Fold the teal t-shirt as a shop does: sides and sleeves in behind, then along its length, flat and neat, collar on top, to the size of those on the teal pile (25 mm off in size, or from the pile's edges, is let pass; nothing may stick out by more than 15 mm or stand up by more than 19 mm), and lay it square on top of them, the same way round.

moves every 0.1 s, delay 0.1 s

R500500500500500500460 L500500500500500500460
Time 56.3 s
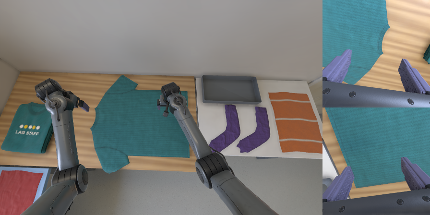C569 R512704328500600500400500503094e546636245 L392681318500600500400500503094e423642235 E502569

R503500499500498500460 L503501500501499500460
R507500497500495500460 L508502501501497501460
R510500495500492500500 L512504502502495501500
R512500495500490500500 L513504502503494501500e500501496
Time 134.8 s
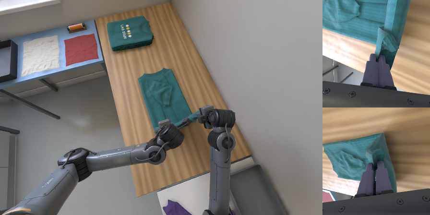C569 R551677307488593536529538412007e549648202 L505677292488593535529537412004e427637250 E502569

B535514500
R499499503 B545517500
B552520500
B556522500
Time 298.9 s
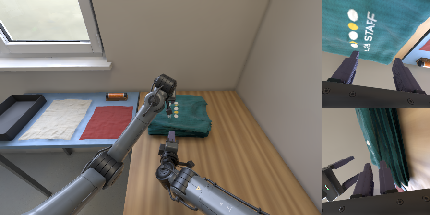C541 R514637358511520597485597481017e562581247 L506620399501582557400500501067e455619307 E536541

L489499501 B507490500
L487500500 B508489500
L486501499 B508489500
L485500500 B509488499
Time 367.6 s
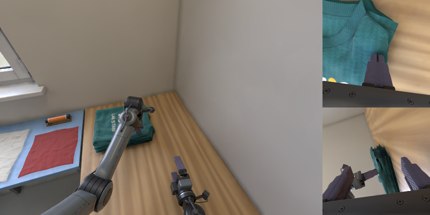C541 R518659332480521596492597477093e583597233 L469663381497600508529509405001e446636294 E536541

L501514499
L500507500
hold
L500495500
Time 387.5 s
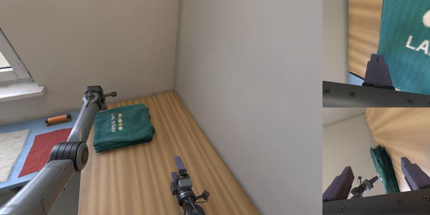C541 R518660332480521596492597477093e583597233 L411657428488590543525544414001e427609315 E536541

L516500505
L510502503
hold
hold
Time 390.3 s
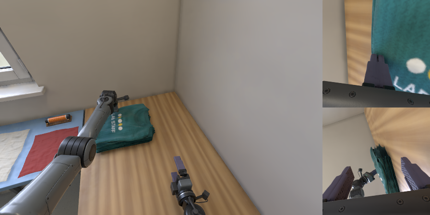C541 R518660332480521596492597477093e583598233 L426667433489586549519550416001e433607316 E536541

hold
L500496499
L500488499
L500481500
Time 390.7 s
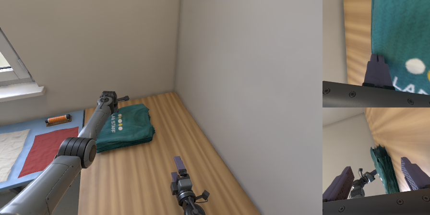C541 R518660332480521596492597477093e583598233 L426666433489586549519550416001e433608316 E536541

L501479501
L508482503502500500500
L515489505505500501500
L519496507506500501500
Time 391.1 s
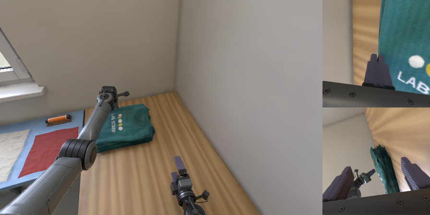C541 R518660332480521596492597477093e583598233 L428658434489585551519552417001e433609315 E536541

L518501508505500501500
L510506506503500501500
L502511503
L500517500
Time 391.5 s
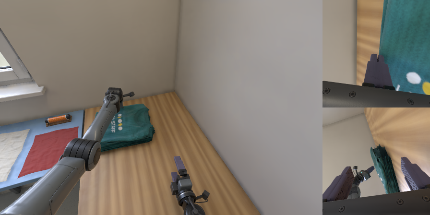C541 R518660332480521596492597477093e583598233 L434659436487582556518558420001e436609315 E536541

L500518499
L501516499
L501513499
L500508499
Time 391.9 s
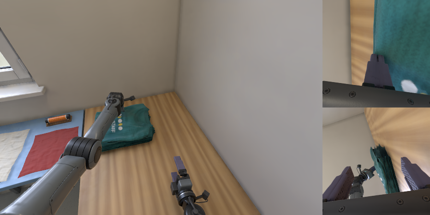C541 R518660332480521596492597477093e583598233 L434667436487582556518558420001e437608316 E536541

L500502499
L500495499
L500488499
L500481500
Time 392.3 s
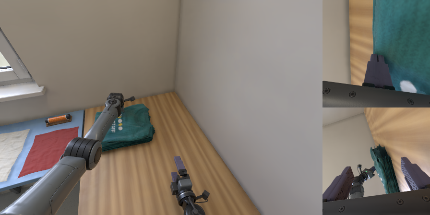C541 R518660332480521596492597477093e583598233 L434666436487582556518558420001e437609315 E536541

L500479500e495505498
L500486500
hold
hold
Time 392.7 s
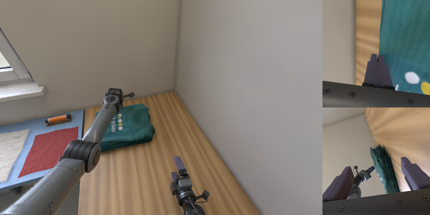C541 R518659332480521596492597477093e583597233 L434659436487582556518557420001e436611314 E536541

hold
L504496500
L508492498500501500500
L511490497
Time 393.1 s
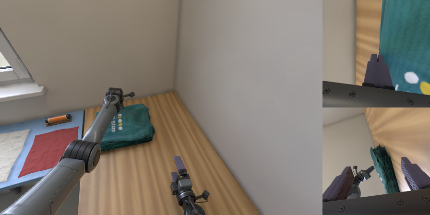C541 R518659332480521596492597477093e583597233 L436657435488582556518558420001e436611314 E536541

L512490496499501500500
L515489495499502500500
L517488495499502500500
L518488495498502499500
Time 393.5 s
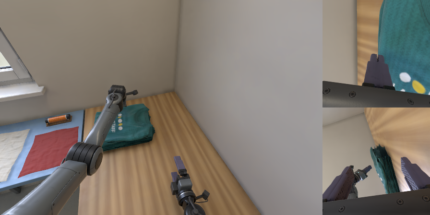C541 R518659332480521596492597477093e583597233 L442652433489582555516557419001e438613313 E536541

L519488496
L519488496499501500500
L518490496499501500500
L517491496498501500500
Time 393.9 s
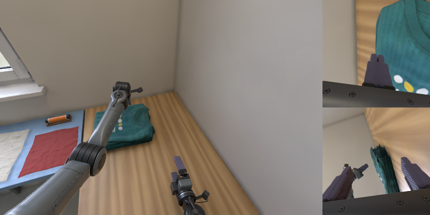C541 R518659332480521596492597477093e583597233 L450647431491584554514555418001e441613313 E536541

L516492497499501500500
L514494498499501500500
L512496498499501500500
L506497498
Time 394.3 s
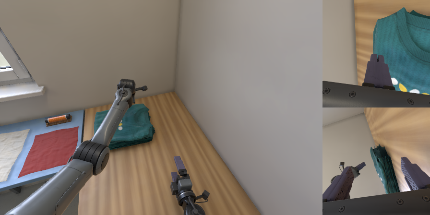C541 R518659332480521596492597477093e583597233 L456644430492585553513553416001e444611314 E536541

hold
hold
hold
L505501499
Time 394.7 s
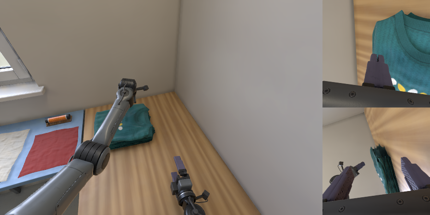C541 R518659332480521596492597477093e583597233 L457644430492585553513553416001e444611314 E536541

L509501497
L513501495
L515501495
L517501494
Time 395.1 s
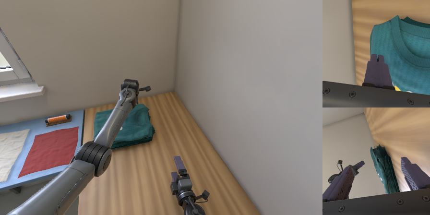C541 R518659332480521596492597477093e583597233 L462645428492585553513553416001e446613313 E536541

L517501494
L516502494
L515502495
L513501495
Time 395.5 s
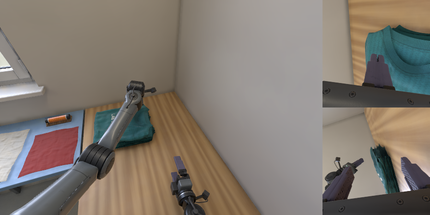C541 R518659332480521596492597477093e583597233 L469645426492585553513553416001e449614311 E536541

L510500496
L506500498
hold
hold
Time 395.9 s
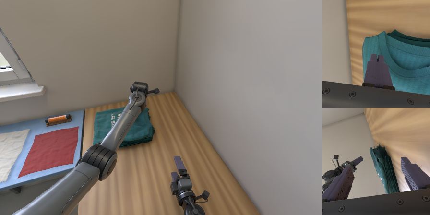C541 R518659332480521596492597477093e583597233 L472645425492585553513553416001e450614311 E536541

hold
L495502503
L490504506501500500500
L486505507
L483507507501500500500
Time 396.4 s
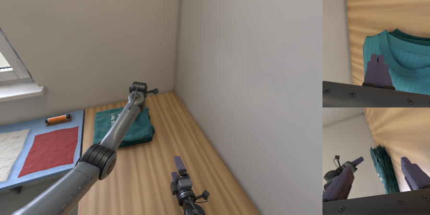C541 R518659332480521596492597477093e583597233 L469646426492584553513554417001e449614311 E536541

L482509508502499500500
L481510508502499500500e489502501
L481511506502500500500e489504500
L480512505502500500500e491504499
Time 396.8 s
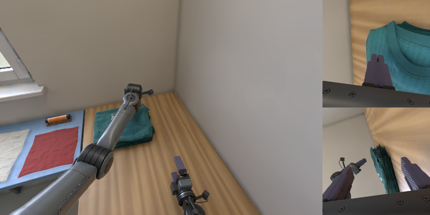C541 R518659332480521596492597477093e583597233 L461650430491583555514556418001e445615312 E536541

L481513504502499500500e492505498
L482512503502499501500
L484513501502499501500
L485512500502499500500
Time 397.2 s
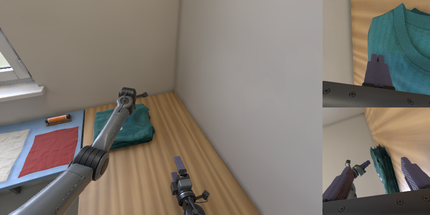C541 R518659332480521596492597477093e583597233 L453656431490581557514558420001e442617311 E536541

L488510500502499500500
L490509500
L494510500
L496511500
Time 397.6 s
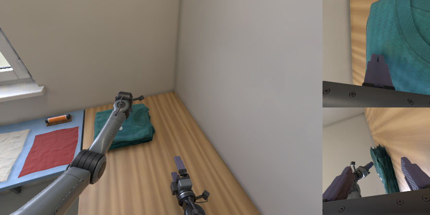C541 R518659332480521596492597477093e583597233 L448661431489580559515560422001e440619309 E536541

L499511500
L500509500
L500506500
L500504500
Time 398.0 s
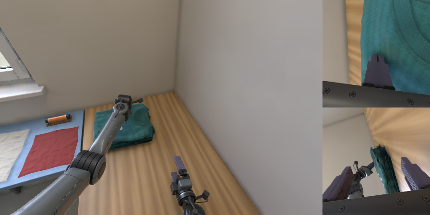C541 R518659332480521596492597477093e583597233 L447665431489580559515560421001e440620309 E536541

L500503501
L499501503
L498500504
L498500505
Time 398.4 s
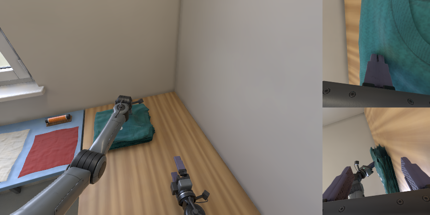C541 R518659332480521596492597477093e583597233 L447666432489580559515560421001e440618310 E536541

L499500505
L498500505
L498500505
L498500505
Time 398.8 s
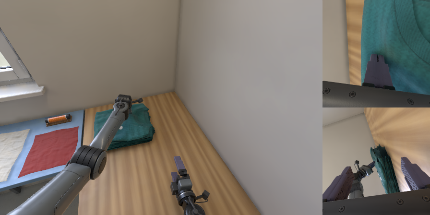C541 R518659332480521596492597477093e583597233 L446666434489580559515560421001e441614313 E536541

L499500504
L499499504
hold
hold
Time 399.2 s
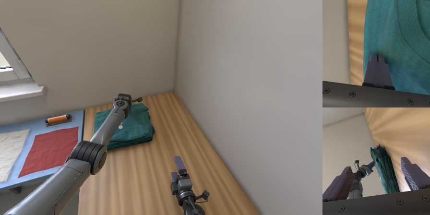C541 R518659332480521596492597477093e583597233 L446666436489580559515560421001e441611314 E536541

hold
L500501500
L500500500
L500496500
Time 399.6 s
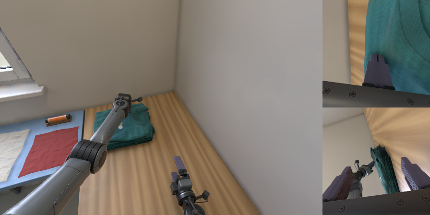C541 R518659332480521596492597477093e583597233 L446666436489580559515560421001e441611314 E536541

L500492500
L500489500
L501486500
L501485499
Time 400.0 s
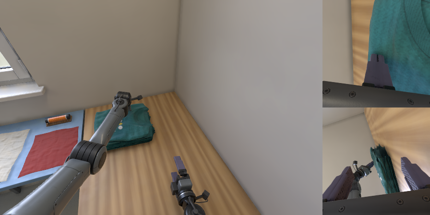C541 R518659332480521596492597477093e583597233 L446662436489580559515560421001e441611314 E536541

L503484498
L504484497499500500500
L505485497498501500500
L507485496498501500500
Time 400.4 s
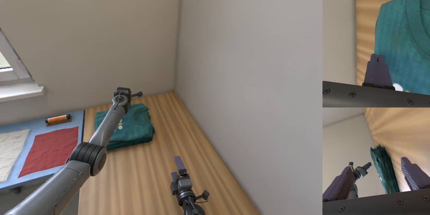C541 R518659332480521596492597477093e583597233 L447655435489581558515559421001e441613313 E536541

L509485495497501500500
L511487495497501499500
L512487495498501499500
L512489495498501500500
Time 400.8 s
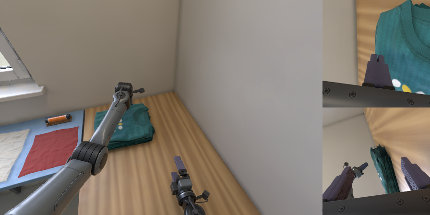C541 R518659332480521596492597477093e583597233 L452648432491583555514556418001e443612313 E536541

L511491495498501500500
L510493495498501500500
L509495495
L505497498499500500500
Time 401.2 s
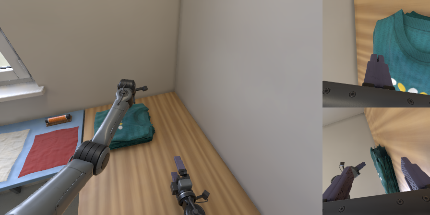C541 R518659332480521596492597477093e583597233 L457644430492584553513554417001e444612313 E536541

hold
hold
hold
L501505501501500500500
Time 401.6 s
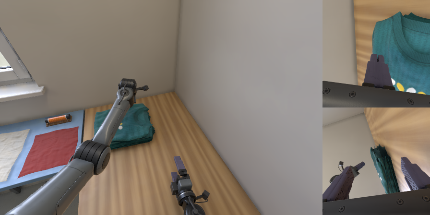C541 R518659332480521596492597477093e583597233 L457644430492585553513553416001e445611314 E536541

L502510502502499500500
L502515503503499500500
L503517504504499501500e498506497
L503518504504498501500
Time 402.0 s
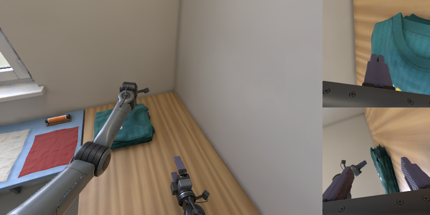C541 R518659332480521596492597477093e583597233 L458650432491582556514557419001e445613313 E536541

L503517504504498500500
L503516504504499500500
L502513503503500501500
L501513501
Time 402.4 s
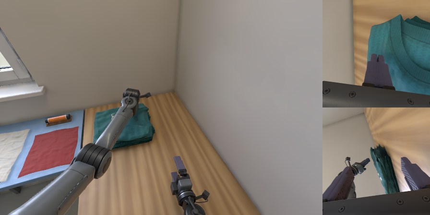C541 R518659332480521596492597477093e583597233 L459656433489579560515561422001e445614312 E536541

L501513500501500500500
L500515500
L500516499
L500515499
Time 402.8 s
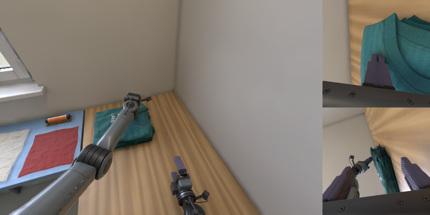C541 R518659332480521596492597477093e583597233 L459663433489579561515562423001e446614312 E536541

L500512499
L500508499
L500502500
L500495500
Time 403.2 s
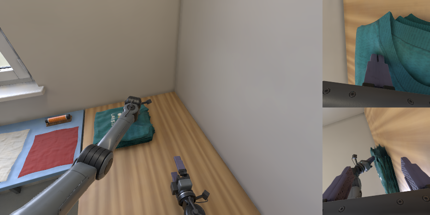C541 R518659332480521596492597477093e583597233 L459667433489578561515562423001e447615311 E536541

L500487500
L500482500
L499480499
L494484492497500499500
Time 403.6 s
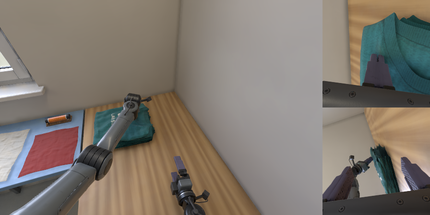C541 R518659332480521596492597477093e583597233 L459661433489579561515562423001e446615311 E536541

L489490484495500499500
L487496481495500499500
L488501482495500499500
L493507490
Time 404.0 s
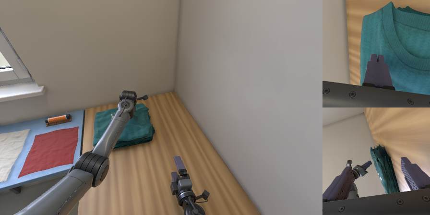C541 R518659332480521596492597477093e583597233 L454657425490583555516556418001e442622307 E536541

L498512497
L500515500499499500500
L500515500
L501514499e497502499
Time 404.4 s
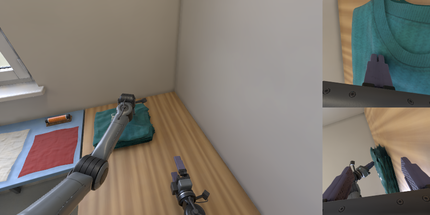C541 R518659332480521596492597477093e583597233 L453663424490584554516554418001e442623307 E536541

L501512499e497502498
L500508499
hold
L500495500
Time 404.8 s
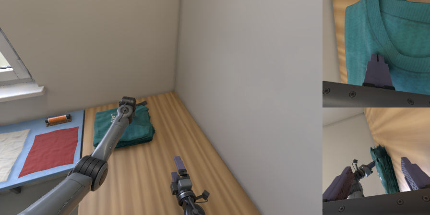C541 R518660332480521596492597477093e583598233 L454667424490584554516555418001e442624306 E536541

L500488500
L500482500
L500481498
L500484491498500500500
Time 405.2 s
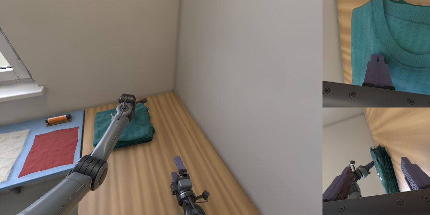C541 R518660332480521596492597477093e583598233 L454660424490584554516555418001e441624306 E536541

L500490482495501499500
L500496478494501499500
L500502480495500499500
L500508489
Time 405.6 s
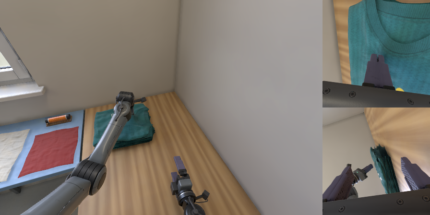C541 R518660332480521596492597477093e583597233 L454658415492588548516548414001e440628303 E536541

L500512497499500500500
L500514499
L501515499
L501515499
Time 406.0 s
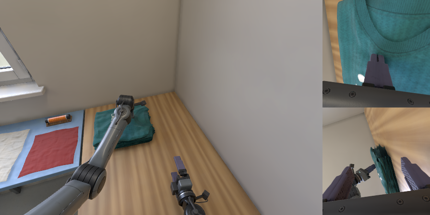C541 R518659332480521596492597477093e583598233 L454663414492588547516547414001e440630301 E536541

L500512499
L500508500
hold
hold
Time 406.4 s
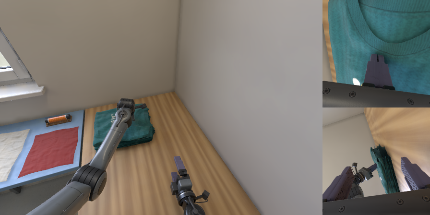C541 R518659332480521596492597477093e583598233 L454667414492588547516548414001e440630301 E536541

L500501499
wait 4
L500494500
L500487500
L500482500
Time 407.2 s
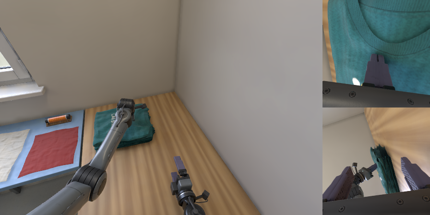C541 R518660332480521596492597477093e583598233 L454666414492588547516548414001e440630301 E536541

L500481500
L500488500
hold
hold
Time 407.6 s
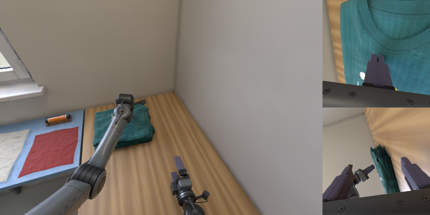C541 R518659332480521596492597477093e583597233 L454659414492588547516548414001e440629302 E536541

L504496496498499500500
L508491493497499500500
L511489490497499499500
L512489487496499499500
